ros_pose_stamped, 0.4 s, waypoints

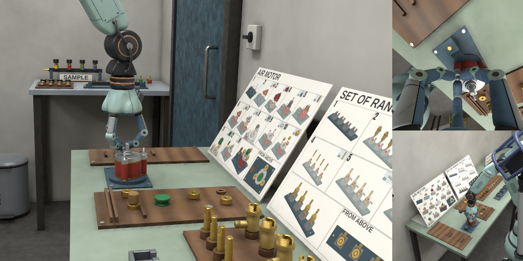R 352 63 66, 0 -1 -100, 42 -91 0, 11, tips 0 -14 132, 12 6 133, -12 7 133. Base. Camera 225 -1052 364, 27 94 -22, 96 -26 4
pose: {position: {x: 0.3516, y: 0.0635, z: 0.0655}, orientation: {x: 0.977, y: 0.215, z: -0.002, w: 0.002}}
gripper: {position: 0.0110}
thumb: {thumb_x: 0.0000, thumb_y: -0.0135, thumb_z: 0.1324}
index: {index_x: 0.0119, index_y: 0.0064, index_z: 0.1327}
middle: {middle_x: -0.0117, middle_y: 0.0066, middle_z: 0.1328}
base: {forward: 0.0000, left: 0.0000, turn_left: 0.000}

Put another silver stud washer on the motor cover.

pose: {position: {x: 0.3513, y: 0.0631, z: 0.0579}, orientation: {x: 0.977, y: 0.215, z: -0.002, w: 0.002}}
gripper: {position: 0.0000}
thumb: {thumb_x: 0.0000, thumb_y: -0.0106, thumb_z: 0.1307}
index: {index_x: 0.0071, index_y: 0.0038, index_z: 0.1298}
middle: {middle_x: -0.0069, middle_y: 0.0039, middle_z: 0.1297}
base: {forward: -0.0001, left: 0.0001, turn_left: 0.000}
